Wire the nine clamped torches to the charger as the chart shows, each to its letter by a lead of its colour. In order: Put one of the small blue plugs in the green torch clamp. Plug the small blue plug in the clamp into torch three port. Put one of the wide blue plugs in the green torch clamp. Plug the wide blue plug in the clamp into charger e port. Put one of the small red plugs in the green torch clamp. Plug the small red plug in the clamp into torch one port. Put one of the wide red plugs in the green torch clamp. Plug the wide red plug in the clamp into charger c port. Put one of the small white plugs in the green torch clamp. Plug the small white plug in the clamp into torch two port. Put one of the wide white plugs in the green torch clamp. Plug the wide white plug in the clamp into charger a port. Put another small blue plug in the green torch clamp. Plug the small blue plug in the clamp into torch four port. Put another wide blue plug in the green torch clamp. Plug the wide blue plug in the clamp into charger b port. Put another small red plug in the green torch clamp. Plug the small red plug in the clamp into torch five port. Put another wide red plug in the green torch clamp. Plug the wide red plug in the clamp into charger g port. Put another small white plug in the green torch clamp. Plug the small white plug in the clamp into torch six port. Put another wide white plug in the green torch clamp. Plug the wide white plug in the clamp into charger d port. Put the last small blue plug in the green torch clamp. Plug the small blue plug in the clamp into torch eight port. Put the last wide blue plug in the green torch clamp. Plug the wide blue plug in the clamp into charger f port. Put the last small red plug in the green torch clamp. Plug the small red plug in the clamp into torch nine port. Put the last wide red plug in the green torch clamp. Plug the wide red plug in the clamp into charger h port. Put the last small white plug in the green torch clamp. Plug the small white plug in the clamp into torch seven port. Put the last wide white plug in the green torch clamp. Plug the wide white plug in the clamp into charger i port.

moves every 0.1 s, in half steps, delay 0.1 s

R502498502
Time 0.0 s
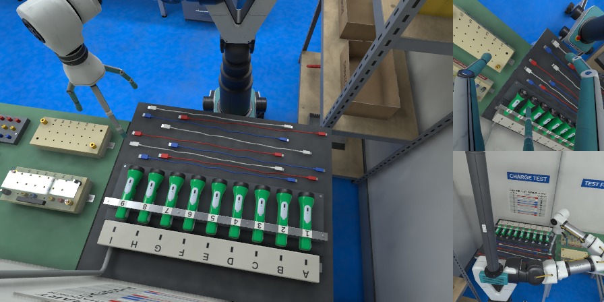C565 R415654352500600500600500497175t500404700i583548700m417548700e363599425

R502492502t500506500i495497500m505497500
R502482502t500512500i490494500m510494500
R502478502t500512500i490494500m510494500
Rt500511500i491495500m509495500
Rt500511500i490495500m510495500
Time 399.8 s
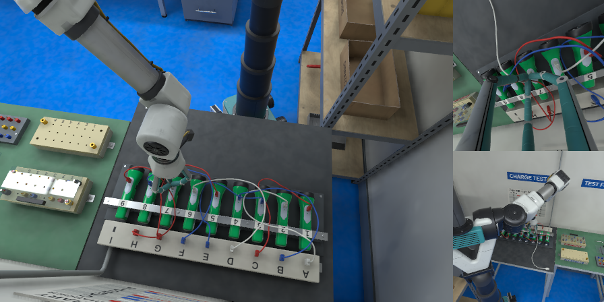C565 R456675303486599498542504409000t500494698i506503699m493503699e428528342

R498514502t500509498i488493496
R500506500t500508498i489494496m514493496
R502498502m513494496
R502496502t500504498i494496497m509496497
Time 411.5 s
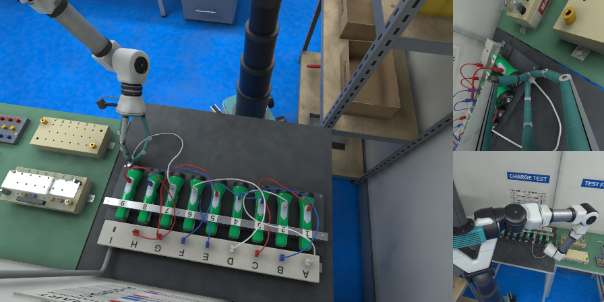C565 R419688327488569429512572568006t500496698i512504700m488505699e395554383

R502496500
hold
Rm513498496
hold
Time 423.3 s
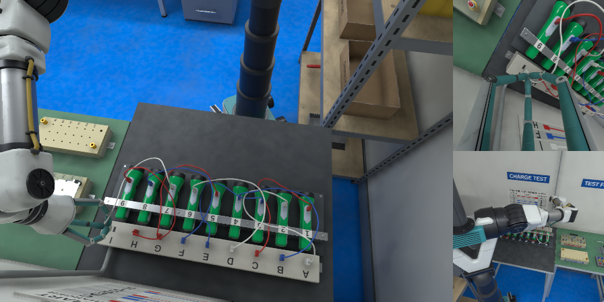C565 R419669272524597501597476493001t500493698i506503700m494502699e410570363

hold
hold
hold
hold
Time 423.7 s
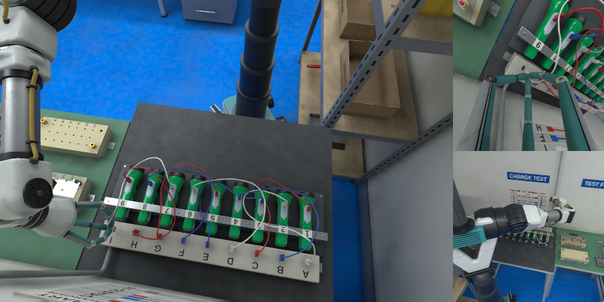C565 R420670272526597501596475490001t500493698i506503700m494502699e413573360

R494504504500498496500
R490510505501496490500
R492512505501496488500
hold
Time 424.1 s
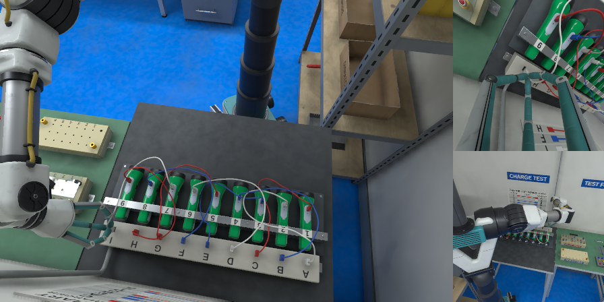C565 R419671272528596502596472491001t500493698i506503700m494502699e414574360

R500500506
hold
hold
hold
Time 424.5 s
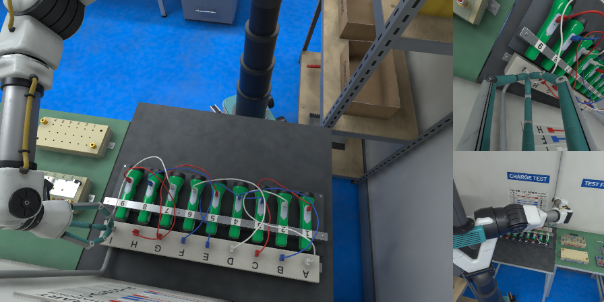C565 R419672272531595503595469492001t500493698i506503700m494502699e416576358

hold
R502498506
R502500506
R502504506500500502500
R504506506499500510500
R507508508498500520500
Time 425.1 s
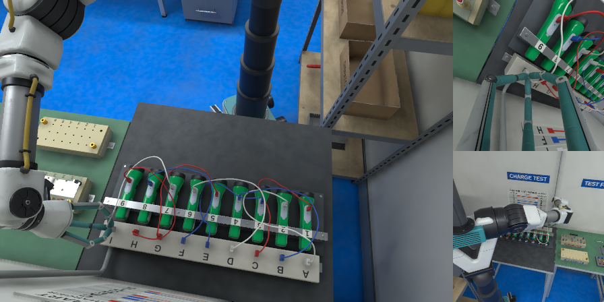C565 R419673273531595503595470492001t500493698i506503700m494502699e416576358

R509510507496500528500t500507498i487493495m511495496
R511514507496500530500t500508498i486492494m512494495
R509518507498500522500t500509497i485491493m513493494
R504520506
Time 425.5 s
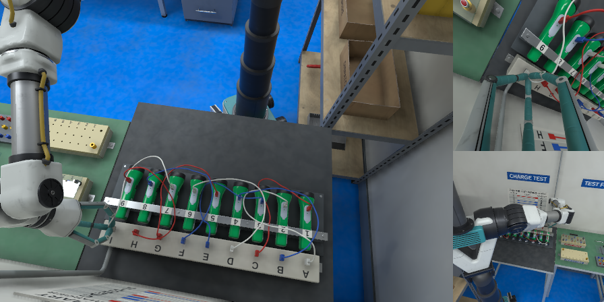C565 R419674273519598501598481492001t500494698i506504700m494503699e413574361

R500524506500500506500
R498526506
hold
R500518506
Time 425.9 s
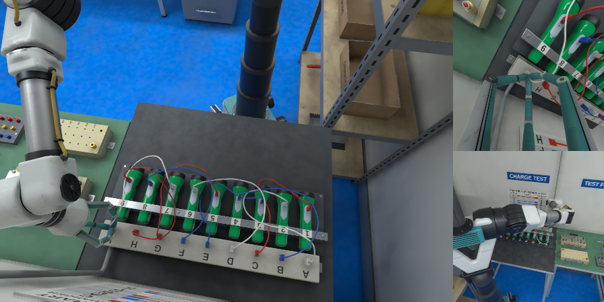C565 R419675273514599501599486492001t500494698i506505700m494504699e413575361

hold
hold
R500508504
R502498502
R502496502t500503499i490493496m508495497
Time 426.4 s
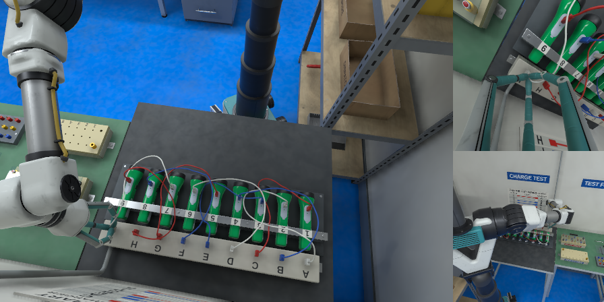C565 R419675273514599501599486492001t500494698i506505699m494504699e414575361

Rt500497500i499498498m500500499
Rt500492502i506502500m494504501
Rt500492501i507503500m493505501
Rt500494501i506504501m494504501
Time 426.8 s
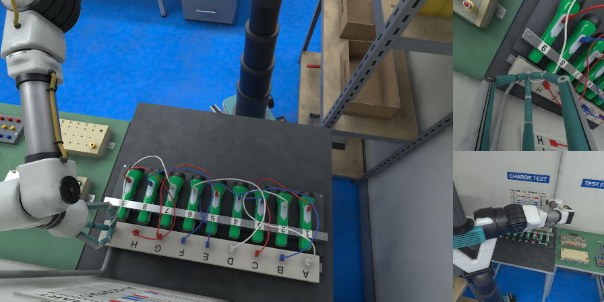C565 R419675273514599501599486492005t500490699i508504699m493504699e413575361

Rt500498500i502502500m498501500
hold
R500492506t500499500i501501500m499501500
R496470506496500498500
